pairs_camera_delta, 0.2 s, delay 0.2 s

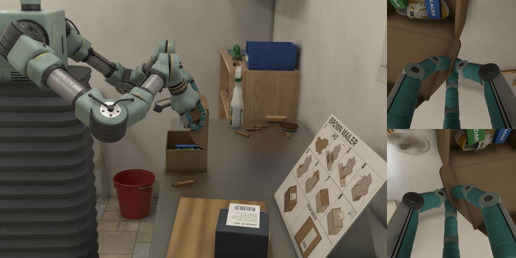R 11 -9 1492, 37 75 55, 39 -66 64, 0, tips 0 -6 145, 8 4 146, -5 2 145. L -4 -84 1728, 41 91 2, -49 20 85, 0, tips 0 6 145, 8 -4 146, -5 -2 145. Base. Camera 1487, 2 -95 -30

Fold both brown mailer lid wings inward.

R: position x=-7 y=-6 z=+19 rotation rx=-0.3 ry=+20.8 rz=+6.5 grip=+40 thumb thumb_x=+0 thumb_y=+27 thumb_z=-20 index index_x=-35 index_y=-20 index_z=-34 middle middle_x=+33 middle_y=-18 middle_z=-32 | L: position x=-5 y=+6 z=-18 rotation rx=+0.3 ry=-20.5 rz=-6.3 grip=+40 thumb thumb_x=+0 thumb_y=-27 thumb_z=-21 index index_x=-36 index_y=+20 index_z=-35 middle middle_x=+32 middle_y=+18 middle_z=-32 | base forward=+0 left=+0 turn_left=+0.0
